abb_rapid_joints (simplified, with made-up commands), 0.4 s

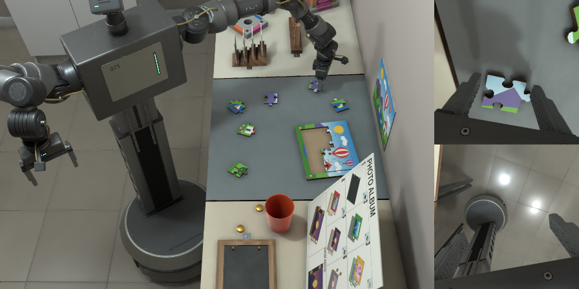R joints -18 141 38 114 -74 46 147, 413 -366 1418, 0 0 -100, 0 -100 0, 110. L joints 62 90 -128 67 -26 21 -60, 161 785 926, 0 0 -100, 64 -77 0, 67. Torso joints 934. Base. Camera 1416 -296 2557, -57 25 -78, 49 87 -8
T_ROB_R: MoveAbsJ [-18.1,140.6,38.2,114.4,-74.4,46.2,146.6], v10, fine, tool0;
T_ROB_R: g_MoveTo 110.0;
T_ROB_L: MoveAbsJ [61.9,89.8,-127.8,66.9,-26.0,20.8,-59.8], v10, fine, tool0;
T_ROB_L: g_MoveTo 67.4;
Set_torso [934.2];
Set_base [0.0,0.0,0.0];

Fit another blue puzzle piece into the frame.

T_ROB_L: MoveAbsJ [59.5,88.0,-129.3,65.7,-21.8,21.6,-57.0], v30, fine, tool0;
